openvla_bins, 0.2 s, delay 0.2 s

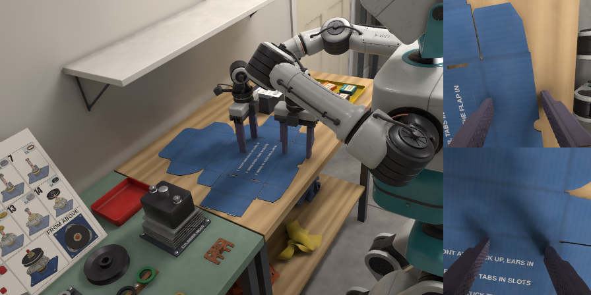R 94 -20 1331, 15 82 56, 48 -55 69, 80. L 243 12 1244, 11 81 58, 87 20 -45, 69. Base. Camera 761, -15 -82 -56

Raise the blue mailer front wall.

129 133 131 128 128 128 160 128 131 130 128 128 128 137 128 128 128
